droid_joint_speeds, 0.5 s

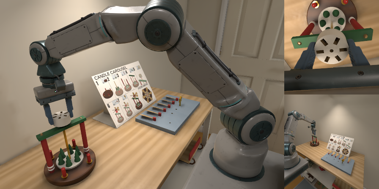R joints -44 39 -29 74 19 71 27, 596 266 226, 1 -1 -100, 21 98 0, 57. Torso joints 545. Base. Camera 58 556 544, 51 -76 -40, -83 -56 -1

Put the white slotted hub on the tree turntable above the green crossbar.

[0.00, 0.00, 0.00, 0.00, 0.00, 0.00, 0.00, 0.31, 0.000, 0.000, 0.000, 0.000]
